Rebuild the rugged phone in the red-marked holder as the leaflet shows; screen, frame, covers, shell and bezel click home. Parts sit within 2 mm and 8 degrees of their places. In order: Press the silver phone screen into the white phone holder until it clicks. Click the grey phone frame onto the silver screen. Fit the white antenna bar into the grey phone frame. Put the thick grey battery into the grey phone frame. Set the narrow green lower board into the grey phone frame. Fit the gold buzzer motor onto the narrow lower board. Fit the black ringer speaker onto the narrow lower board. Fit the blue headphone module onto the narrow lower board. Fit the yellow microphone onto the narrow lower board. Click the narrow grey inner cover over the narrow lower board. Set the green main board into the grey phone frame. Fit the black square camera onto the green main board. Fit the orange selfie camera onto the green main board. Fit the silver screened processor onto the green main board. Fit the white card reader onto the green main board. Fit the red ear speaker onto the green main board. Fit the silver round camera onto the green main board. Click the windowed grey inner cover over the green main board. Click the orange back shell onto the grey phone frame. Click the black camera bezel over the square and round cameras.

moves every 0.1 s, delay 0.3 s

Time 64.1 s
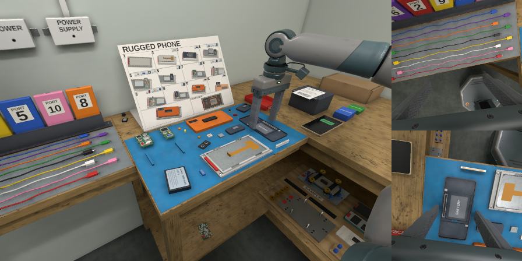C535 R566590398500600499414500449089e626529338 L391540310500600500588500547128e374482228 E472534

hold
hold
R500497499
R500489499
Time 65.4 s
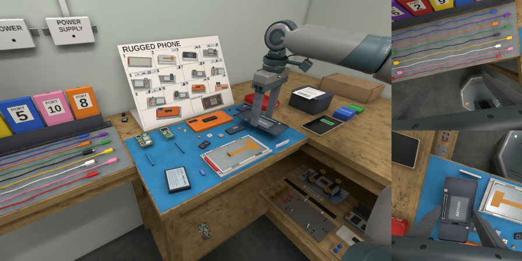C535 R562584394500600500424500435079e625527338 L391540310500600500588500547128e374482228 E472534

R473498465499459500500
R473499465500460500500
R473499464500460500500e491492505
R473499464500460500500
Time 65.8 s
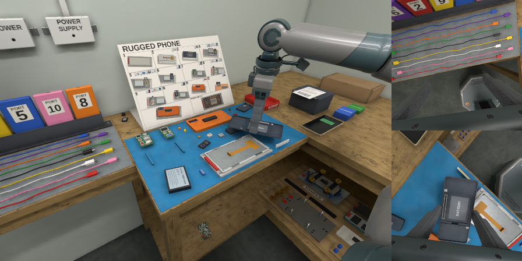C535 R553582383500600500464500407079e625526338 L391540310500600500588500547128e374482228 E472534

R473498465499459500500
R474500466499460500500
R477507469499465500500
R481513475500471501500
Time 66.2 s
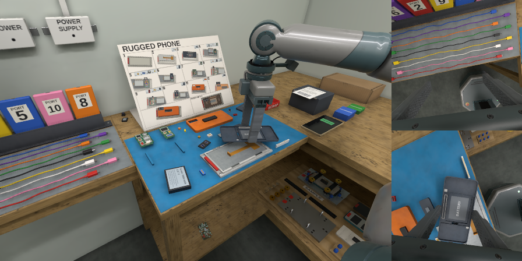C535 R545582372500600501507500400079e623524339 L391540311500600500588500547128e374482228 E472534

R488513483500481501500
hold
hold
R499500498
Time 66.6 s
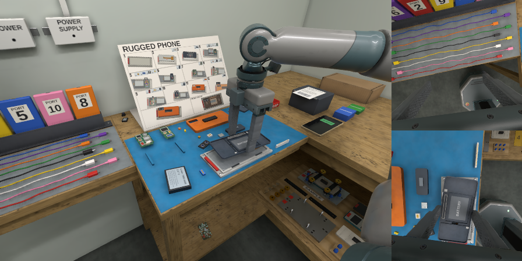C535 R537584362501600500546500411079e619523342 L391540311500600500588500547128e374482228 E472534

hold
hold
R500502499
R501505500499501500500
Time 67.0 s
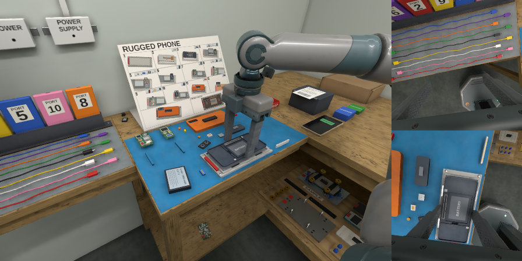C535 R536587360500600500553500415079e619524342 L391540310500600500588500547128e374482228 E472534

R501506499
R501505500
R500505499e497498501
R500504499
hold
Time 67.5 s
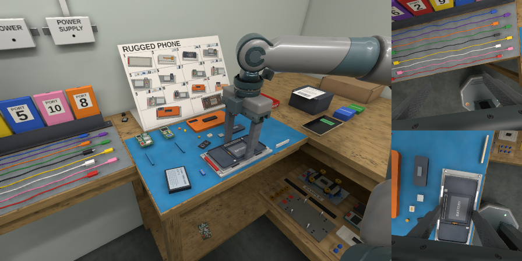C535 R536588360500600499553499415079e619524342 L391540311500600500588500547128e374482228 E472534

R500502499
hold
hold
R500506499
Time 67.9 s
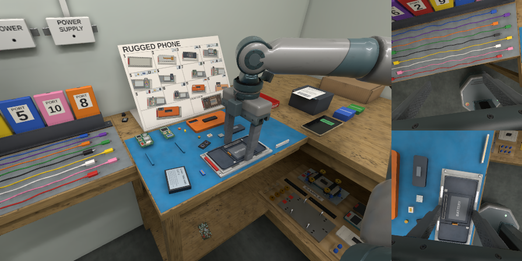C535 R536589361500600500553500415079e619524342 L391540311500600500588500547128e374482228 E472534

R500510499
R500513499
R500515499
R500516499
R499514499
R500507499
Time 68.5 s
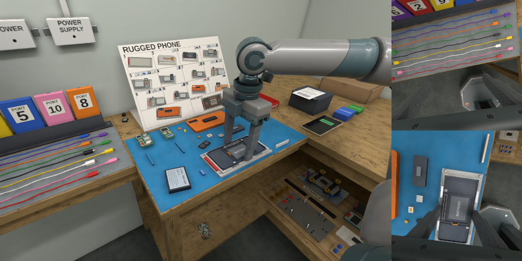C535 R536590361500600500553500415079e619525343 L391540311500600500588500547128e374483228 E472534

R500500499
R500498499
hold
hold
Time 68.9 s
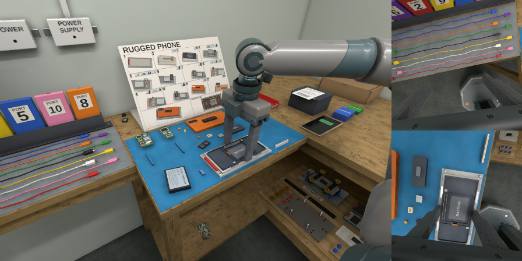C535 R536590361500600500553500415079e618525344 L391540311500600500588500547128e373483229 E472534

hold
hold
hold
R499498499499500500510
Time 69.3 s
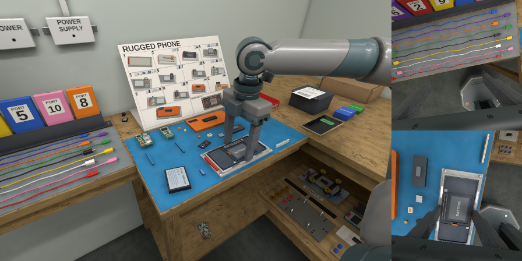C535 R536590361500600500553500415079e619525343 L391540311500600500588500547128e374482228 E472534

R499498499499500500504
R499495498
R500488498
R507483501
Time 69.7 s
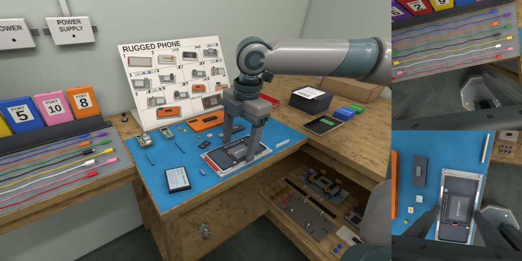C535 R536589361500600500553500415089e619525342 L391540311500600500588500547128e374482228 E472534

R520482505
R538486510501500500460e526512482
R556491516501501500460e538522474
R569495520501501500463
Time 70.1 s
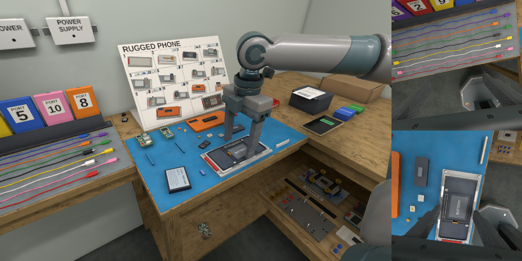C535 R537586361500600499553499415083e619524342 L391540310500600500588500547128e374482228 E472534

R576497521
R573503520500501499500
R563510517
R547513512500501499500
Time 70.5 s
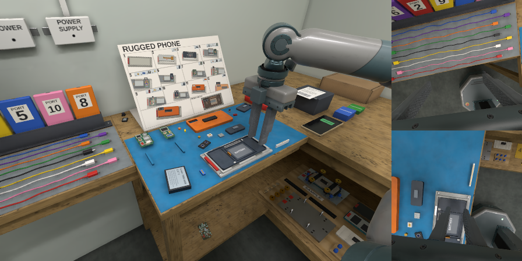C535 R553583366499600500552500415017e629529335 L391540310500600500588500547128e374482228 E472534

R528511506
hold
hold
hold
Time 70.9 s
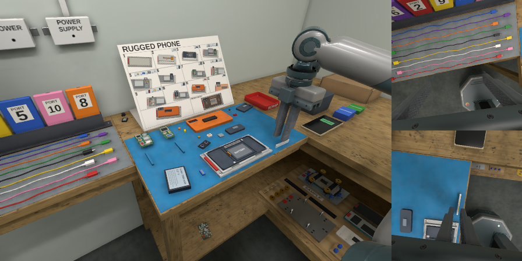C535 R572586371499600499551500414016e639541326 L391540311500600500588500547128e373482228 E472534

R500499499
hold
R500502499
R500508499
R500512499
R500512499
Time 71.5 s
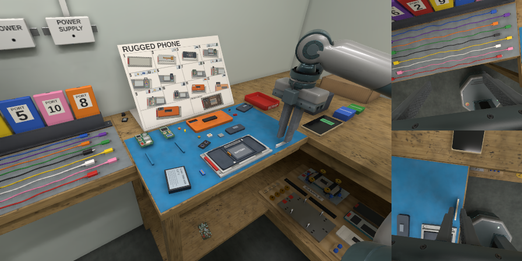C535 R574587372500600500551500414016e641543325 L391540311500600500588500547128e373482228 E472534

R500508499
hold
R500501499501500500484
hold
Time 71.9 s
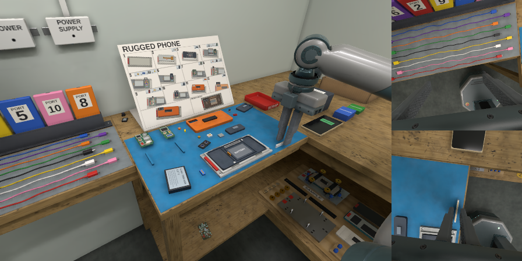C535 R574590372500600499551499414016e641544325 L391540311500600500588500547128e374482228 E472534

hold
hold
R499494499
R499484499
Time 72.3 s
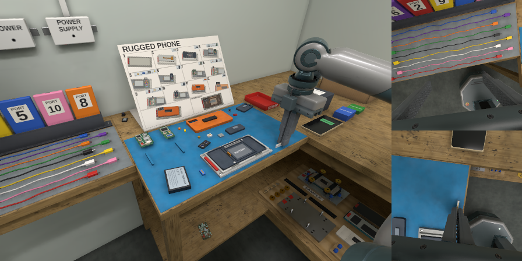C535 R575591372500600500551500414003e642545324 L391540311500600500588500547128e374482228 E472534

R492475498
R478472497e485475514
R459476495
R440483494500499500500
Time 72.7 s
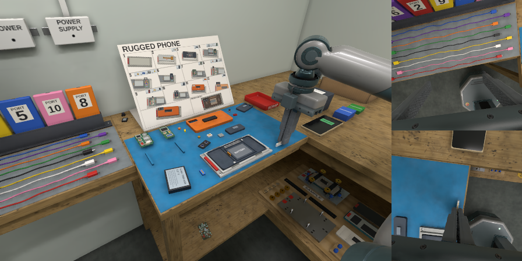C535 R574589372500600500551500414003e641545324 L391540311500600500588500547128e373482228 E472534

R426489492
R419495491e447456538
R422502491500499501500e447462535
R432511492
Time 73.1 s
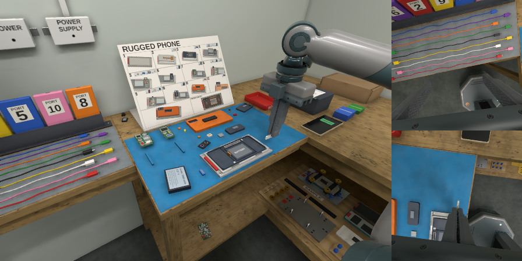C535 R564583371500600500551500414003e636536330 L391540311500600500588500547128e373482228 E472534

R450514493500499501500
R471512495
hold
hold
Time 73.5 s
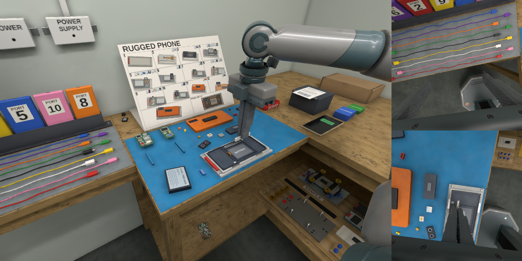C535 R539583369501600500552500415003e620523341 L391540311500600500588500547128e374482228 E472534

hold
hold
hold
hold
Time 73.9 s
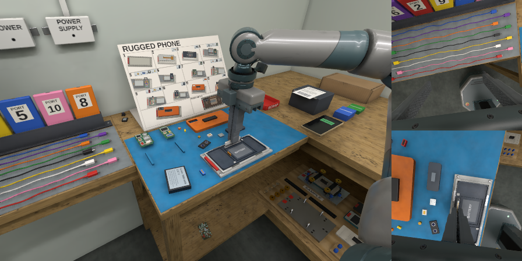C535 R533586368500600500553500415003e615522344 L391539310500600500588500547128e374482228 E472534

hold
R501499500
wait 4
R500501499500499500500
R500504499
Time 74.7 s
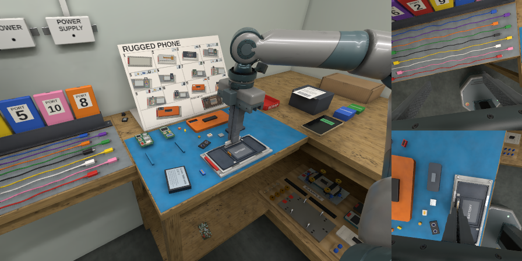C535 R534586368500600500553500415003e615522344 L391540310500600500588500547128e374482228 E472534

R500505499
R500505499
R500504499
R500503499
R500502499
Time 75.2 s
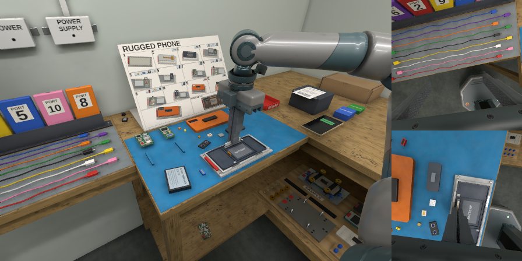C535 R534587368500600500553500415003e615522344 L391540310500600500588500547128e374482228 E472534

hold
hold
R500500499500500500510
R500500499500500500505
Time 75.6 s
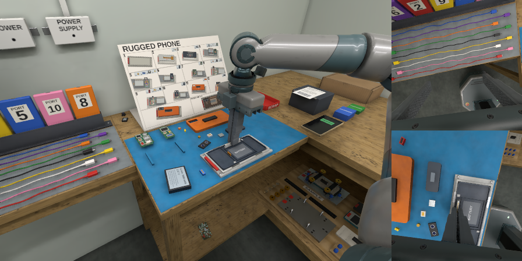C535 R534588368500600500553500415003e615523345 L391540310500600500588500547128e374482228 E472534

R500499499
R500493499
R498487497
R489484490501502500500
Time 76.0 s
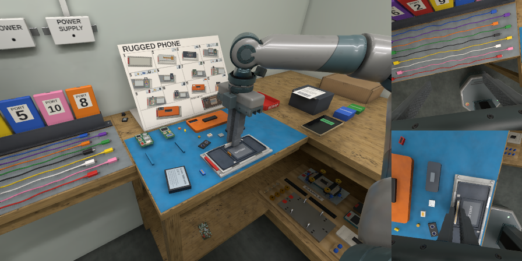C535 R534588368500600500553500415005e615523345 L391540311500600500588500547128e374482228 E472534

R478485481500504500540e482482505
R462488468500507500540e469475510
R450492458500510500540e457470513
R442495450500511500538e447468515
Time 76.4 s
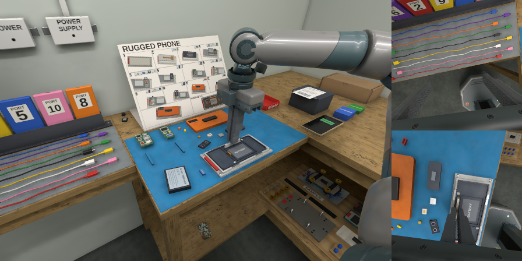C535 R532585367500600500553500415005e615522344 L391539310500600500588500547128e374482228 E472534

R438498447500512500500e440467515
R437499446500512500500e435467513
R439501447499512500500e432469510
R446507453499511501500e436476508
